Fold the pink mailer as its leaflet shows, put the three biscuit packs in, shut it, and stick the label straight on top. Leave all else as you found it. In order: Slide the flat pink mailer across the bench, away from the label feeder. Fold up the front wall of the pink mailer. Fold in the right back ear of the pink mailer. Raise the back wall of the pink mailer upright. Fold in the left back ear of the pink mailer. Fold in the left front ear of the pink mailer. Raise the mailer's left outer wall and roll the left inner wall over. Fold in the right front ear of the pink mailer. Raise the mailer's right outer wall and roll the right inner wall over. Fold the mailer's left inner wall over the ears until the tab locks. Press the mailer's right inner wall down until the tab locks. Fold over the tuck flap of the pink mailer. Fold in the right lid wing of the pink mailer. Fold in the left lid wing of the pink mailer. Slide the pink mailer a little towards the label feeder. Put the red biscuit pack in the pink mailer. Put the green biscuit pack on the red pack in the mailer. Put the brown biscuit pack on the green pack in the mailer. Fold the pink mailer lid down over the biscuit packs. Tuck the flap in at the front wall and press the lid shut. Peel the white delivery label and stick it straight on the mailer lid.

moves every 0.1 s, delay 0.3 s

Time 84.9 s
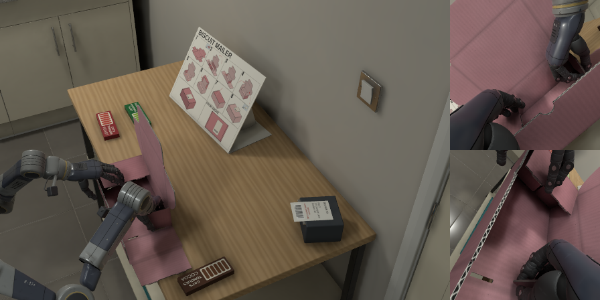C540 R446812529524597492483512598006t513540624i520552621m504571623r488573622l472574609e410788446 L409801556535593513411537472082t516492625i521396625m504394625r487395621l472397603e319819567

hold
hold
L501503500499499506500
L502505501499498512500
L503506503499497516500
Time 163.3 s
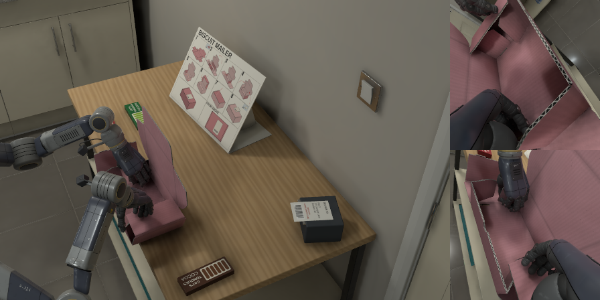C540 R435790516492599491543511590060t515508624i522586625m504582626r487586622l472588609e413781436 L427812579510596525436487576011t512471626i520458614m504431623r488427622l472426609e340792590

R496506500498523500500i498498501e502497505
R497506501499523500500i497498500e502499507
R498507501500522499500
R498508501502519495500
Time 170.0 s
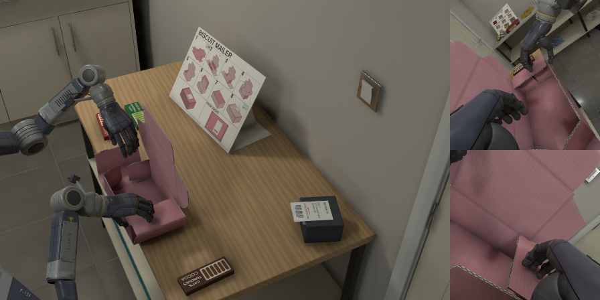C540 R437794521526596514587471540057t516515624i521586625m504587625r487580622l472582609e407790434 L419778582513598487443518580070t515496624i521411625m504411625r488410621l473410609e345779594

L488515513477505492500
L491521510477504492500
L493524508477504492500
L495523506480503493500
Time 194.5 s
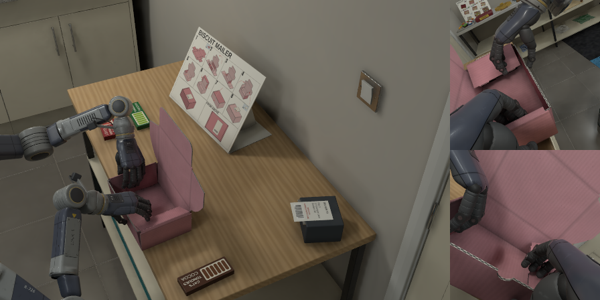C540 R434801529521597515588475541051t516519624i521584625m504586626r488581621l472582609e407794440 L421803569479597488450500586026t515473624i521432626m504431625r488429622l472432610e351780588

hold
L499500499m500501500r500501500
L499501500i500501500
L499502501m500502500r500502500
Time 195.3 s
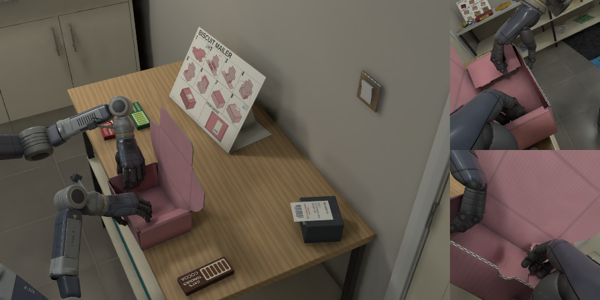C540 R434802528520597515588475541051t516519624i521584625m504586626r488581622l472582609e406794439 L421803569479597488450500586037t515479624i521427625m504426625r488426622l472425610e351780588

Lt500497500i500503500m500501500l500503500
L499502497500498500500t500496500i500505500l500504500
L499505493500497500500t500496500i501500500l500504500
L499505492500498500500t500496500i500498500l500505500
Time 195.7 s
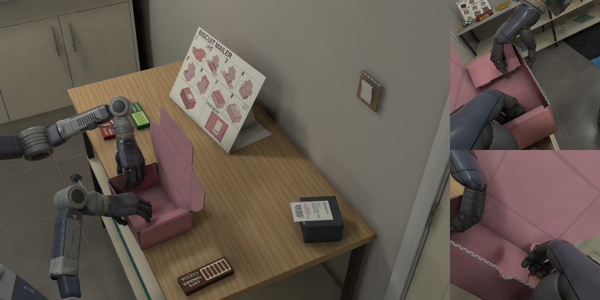C540 R434802528520597515588475541051t516519624i521584625m504586626r488581622l472582609e406794439 L421803569479597488450500586036t515479624i521428625m504427625r488427622l472425610e351781588

L501504494t500497500i500498500l500505500
L501503496t500497500l500503500
L500503498t500497500l500499500
L499502499t500497500
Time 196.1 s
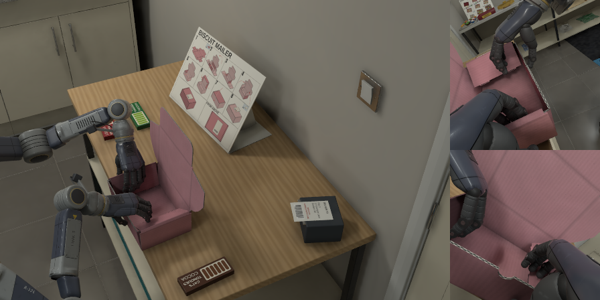C540 R434802529520597515588475541051t516519624i521584625m504586626r488581622l472582609e406794439 L421805567480597487447500585031t515474624i521429625m504428626r488427622l472430610e350783588

L498501500t500497500
L498501501t500497499i500503499m500502499r500501500l500501500
L498500502t502483494i500510498m500506498r500503499
L498499502t503470487i499517495m500509497r500505499l500502499
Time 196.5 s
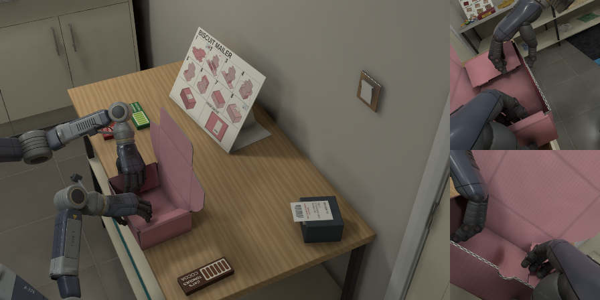C540 R434802529520597515588475541051t516519624i521584625m504586626r488581622l472582609e406794439 L422806566480597487447500585028t515471624i521428625m504428626r488428622l472430610e350783587

L498498501t504469485i499517495m500510497r500505499l500503499
L498498501t502479490i499517495m500509498r500504499
L499498501t502483492i500518494r500503500l500502500
L499498501t502481491i500519493m501509497r500503500
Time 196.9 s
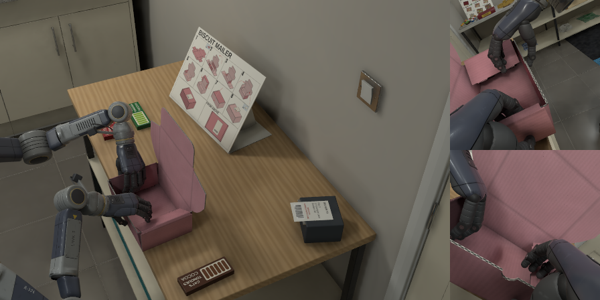C540 R434802528520597515588476541051t516519624i521584625m504586626r488580622l472582609e406794439 L421807567479597487447500585008t516457620i521435624m504433624r488431621l472431609e350784587

L498498500t502479490m501510497l500502500
L498498500i499519493r500503499
Lt502478489r500503499
hold
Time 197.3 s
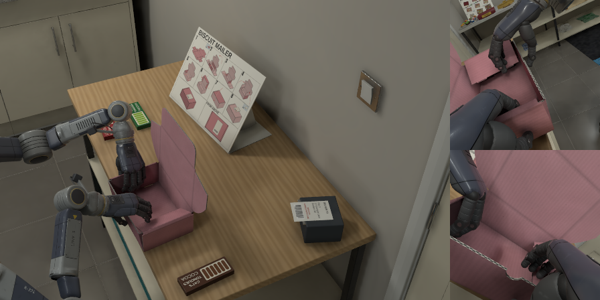C540 R434802528520597515588476541051t516519624i521584625m504586626r488580621l472582609e406794439 L421806567480597487447500585004t516455620i521437624m504436624r488434621l472434609e350783587

Li499520492m500510496l501501500
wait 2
L499504501
L499508502
L499511501
L498512500
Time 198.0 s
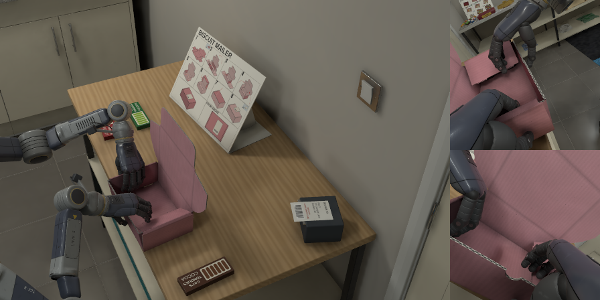C540 R434802529520597515588476541051t516519624i521584625m504586626r488580621l472582609e406794439 L421806567480597487447500585003t516455621i521438624m504437624r487435621l473435609e350783588

L498516500
L499520500t503474485i499517494m500509497
L499523500
L498522500
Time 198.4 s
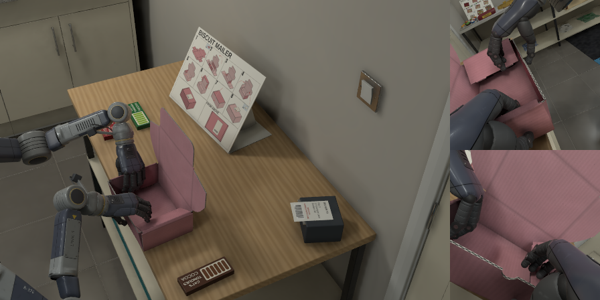C540 R434802528520597515588475541051t516519624i521584625m504586626r488580621l472582609e406794439 L421808568481597487447501585003t516456621i521438624m504437624r487436620l473435609e349784587

L498522500
hold
hold
L498521500t499491496l500501500
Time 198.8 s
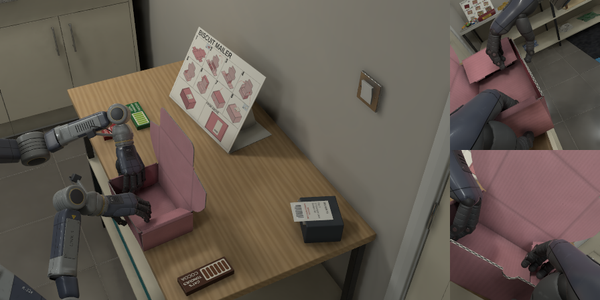C540 R434802528520597515588475541051t516519624i521584625m504586626r488580622l472582609e406794439 L421810568483598487448502585003t517456621i522438624m504437624r487436620l473435609e349785587

Lt496515500
Lt496516499
Lt496516499
Lt499508499
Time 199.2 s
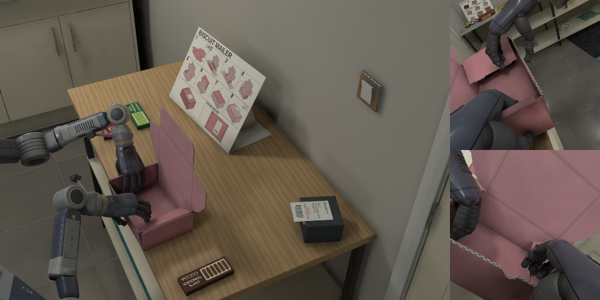C540 R434802528520597515588475541051t516519624i521584625m504586626r488580621l472582609e406794439 L421810568483598487448502586003t517456621i522438624m504437624r487436620l473435609e349785587

Lt500496501
Lt501489501r500500501
hold
hold
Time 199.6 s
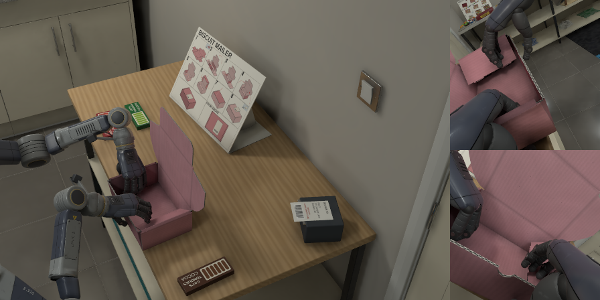C540 R434802528520597515588475541051t516519624i521584625m504586626r488579621l472582609e406794439 L422812566484598489448501586014t513475620i521448621m504446621r488438619l472436609e349787587

Lt503491499
Lt505487497
Lt506482495
L495512504t501503502i500490504m500493504r500500502l501503500
L495506504t501490498i500497502m500497503r500506502l501505500
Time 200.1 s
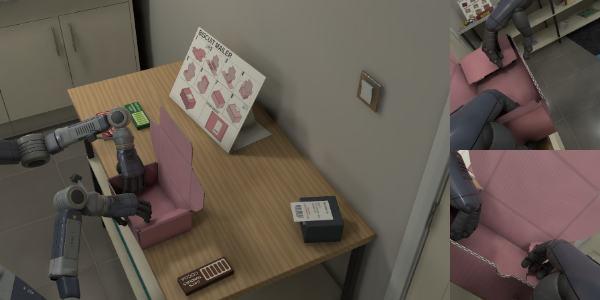C540 R434802528520597515588475541051t516519624i521584625m504586626r488579621l472582609e406794439 L422812567483598489448501586006t514468623i521448621m504446621r488438620l472436609e348786587

L495500504t503476491i499506498m500502500
L495495503496498503500t505466483i499515493m500508497
L496490502495498501500
L497490501494498499500t505469484i500517493m501509497r500504500l500503500
R498500499 L498492500493499497500m501509496r500506497
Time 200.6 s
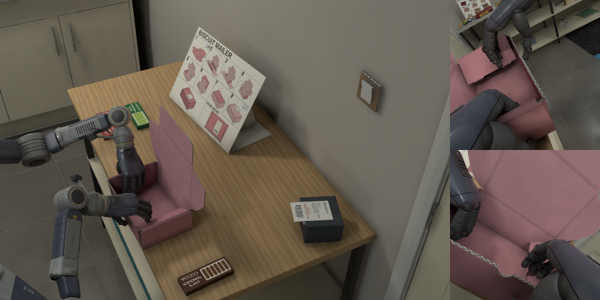C540 R434802528520597515588475541051t516519624i521584625m504586626r488581621l472582609e406794439 L421811568482598489449500586006t515464623i521444624m504442624r488441622l472441609e349786587

L499496500494499497500t503469484i499519492m500510496r500506497l500503500
Lm500509496
L499503500498499500500r501503499
L498507499
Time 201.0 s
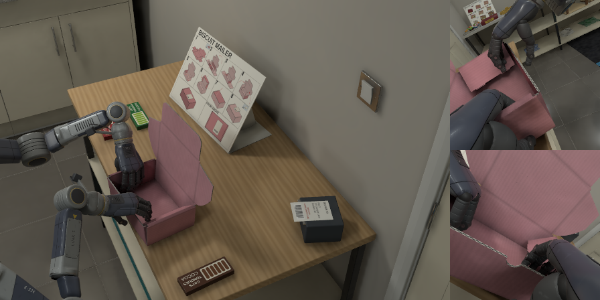C540 R434802529520597515588475541051t516519624i521584625m504586626r487580622l473583609e406794439 L420808568484597482448507585003t517462623i523443624m505444624r488444622l472443609e348786588

L498509499
L499509500t499467483i491519491m500507497r500502499
L499510500
L499510500
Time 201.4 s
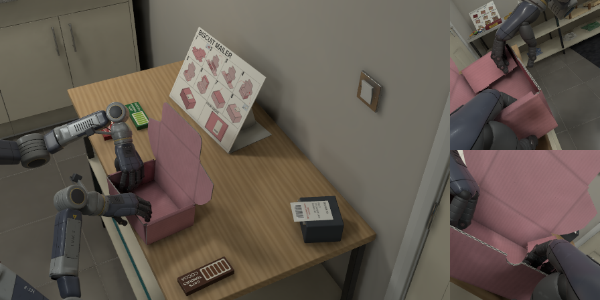C540 R434802529520597515588476541051t516519624i521584625m504586626r487580622l474582609e406794439 L420809568485597479447510584003t519463623i529445624m504445624r488446621l472445609e347788587

L499508501i501519491m501508495
hold
hold
hold
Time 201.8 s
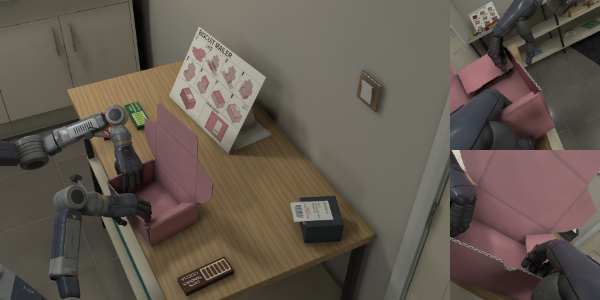C540 R434802528520597515588475541051t516519624i521584625m504586626r488580622l473582609e406794439 L421811568487597480448511585003t516462623i517444624m504444625r488445621l472445609e346789587

L498508501t500472486i500516493m500507497
L498510501t498478491i500513495m500506498r500501500
L498511501t497483493i500511496m500504498
L498512500t500485494i500508497m500503499
L498513500t500487495i500507497
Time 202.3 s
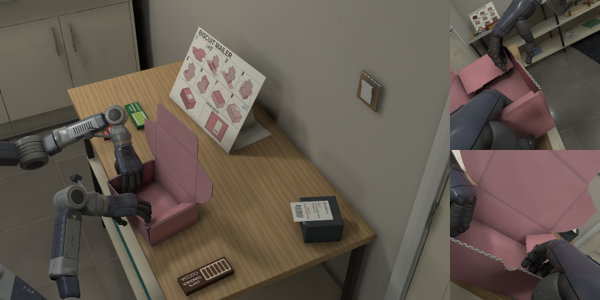C540 R434802528520597515588475541051t516519624i521584625m504586626r488580621l472582609e406794439 L421811568488597480448511585003t517462623i520443625m505444624r488445621l472445609e346789587

Lt500488496i500506498m500502499
L498513500t499490497
Lt499491497i499505498
Lm500502499
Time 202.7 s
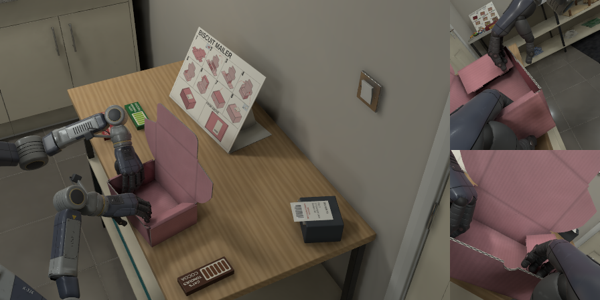C540 R434802528520597515588475541051t516519624i521584625m504586626r487580621l472582609e406794439 L421811568489597480448511585004t518462623i521443625m505444625r488445621l472445609e346789587

Lt499491497
Lt499492498i500505499
Lm500501500
Rt499490500i500502500m500499499r500506500l500506500 L498512501t499488496i500506498m500502499
R501501500499499500500t499483500i500508500m500506499r500512500l500512498 L498509501t501477490i500513495m500505498r500502499
R501501499499497499500r500514500 L498505500t502468483i499518492m500509496r500504498
R501501498498496499500r500512499 L498502500t502468483
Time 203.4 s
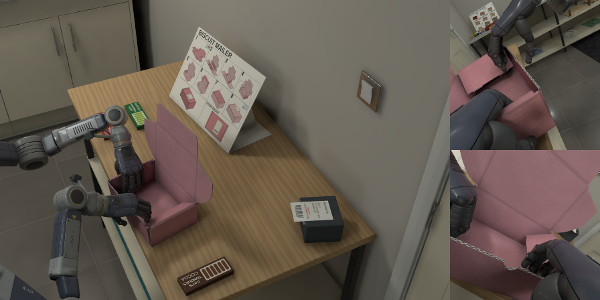C540 R434802528520597515588475541051t516518624i521584625m504586626r488580621l472582609e406794439 L421811568489597480448511585005t518463623i521443625m505444625r488445621l472445609e346789587

R500501498498496500500r500508499 L498499500t502467482i499520491m500510495l501501500
R497500499498497500500 L497499502498501503500t503468483
R494500500r500501500 L496500504498503503500
R490500501498500499500r499499500 L495500505499504502500
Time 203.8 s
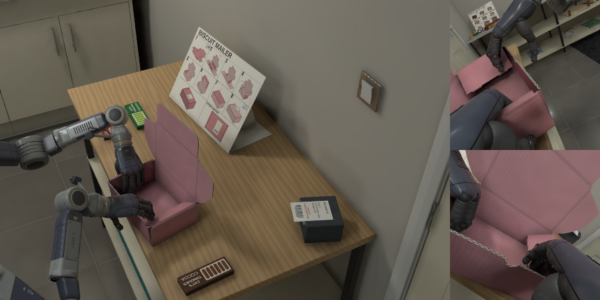C540 R434803528520597514586476545074t515502624i521591625m504591625r488596621l473594608e406794438 L421811568487597480448510585003t517461623i519443625m504444625r487445621l472445609e346789587

R487501502498502499500r499497501 L494500505499505502500
R486501502498503500500r499496501 L493501506499506502500
R486501502498502500500r500495501 L494501506499506501500
R487501502498501500500r500495501 L495500505500505501500
